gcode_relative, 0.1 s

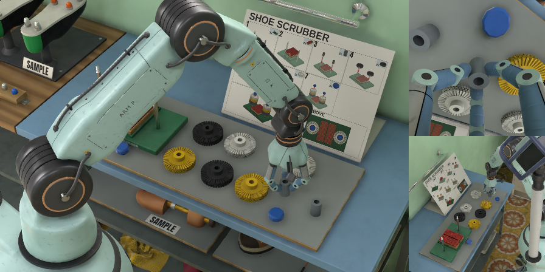R 470 -181 72, 1 1 -100, -20 98 0, 21, tips 0 -17 146, 17 10 146, -16 9 146. Base. Camera -464 -836 1274, 52 52 -68, 68 -73 -4

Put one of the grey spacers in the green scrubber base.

G91 G1 X-1.6 Y16.2 Z16.7 A0.0 B0.0 C0.0 S6.0
